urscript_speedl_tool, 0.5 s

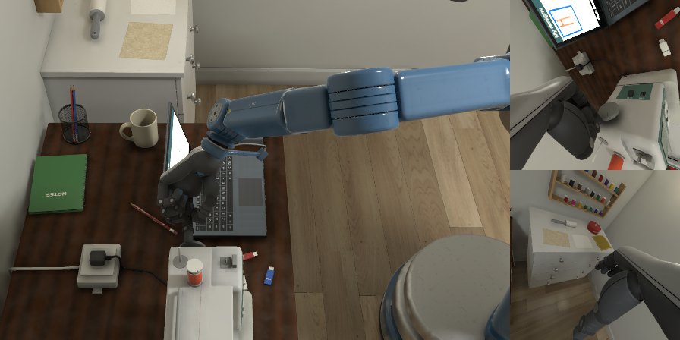R 167 1092 1750, 0 100 0, -73 0 69, 136, tips 21 -16 175, 30 148 177, 6 149 178, -18 150 173, -40 147 146. L -111 1265 915, -8 38 -92, 69 -65 -33, 0, tips 30 -63 114, 25 -67 176, 9 -62 105, -14 -57 94, -32 -55 85. Camera 2286, 2 75 66, 100 -3 0

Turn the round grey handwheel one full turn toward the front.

speedl(in_tool([0.004, 0.001, 0.001, 0.00, 0.00, 0.00]), a=5) # right
rq_move(0) # right
set_thumb([0.000, 0.000, 0.000]) # right
set_index([0.000, 0.000, 0.000]) # right
set_middle([0.000, 0.000, 0.000]) # right
set_ring([0.000, 0.000, 0.000]) # right
set_little([0.000, 0.000, 0.000]) # right
speedl(in_tool([0.016, 0.052, -0.011, 0.00, 0.00, 0.00]), a=5) # left
rq_move(255) # left
set_thumb([0.000, 0.000, 0.000]) # left
set_index([-0.001, -0.002, 0.000]) # left
set_middle([0.000, 0.000, 0.000]) # left
set_ring([0.000, 0.000, 0.000]) # left
set_little([0.000, 0.000, 0.000]) # left
